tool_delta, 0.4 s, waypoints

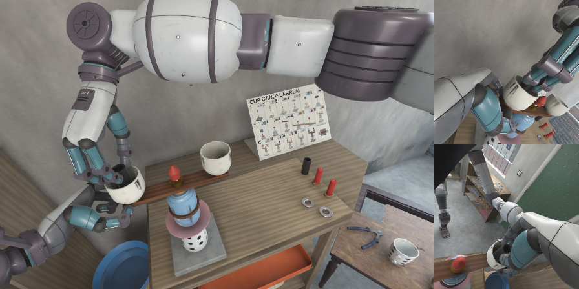R -231 257 295, 0 100 1, -30 1 -95, 22, tips 21 36 153, 34 78 155, 9 78 154. L -234 362 294, 88 37 31, 33 1 -94, 19, tips 25 -30 134, 26 -85 135, 9 -55 78. Camera 652, -6 59 80, 100 10 0

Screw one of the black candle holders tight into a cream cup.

R500499501498500579485t501507498i499495499m500498499 L500500500500500500485t501490497i502512496m500500500
